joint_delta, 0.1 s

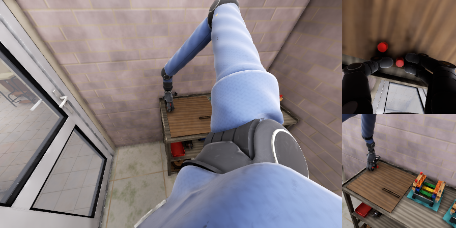R joints -55 129 10 98 -37 14 -27, 684 -624 17, 0 0 -100, -92 40 0, 27, tips 0 -25 159, 15 24 160, -15 24 160. Torso joints 716. Base. Head -46 44. Camera 113 -68 735, 49 -51 -71, -72 -69 0

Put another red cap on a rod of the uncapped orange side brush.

R500500500500500500500495t500505500i500495500m500495500 B500500500
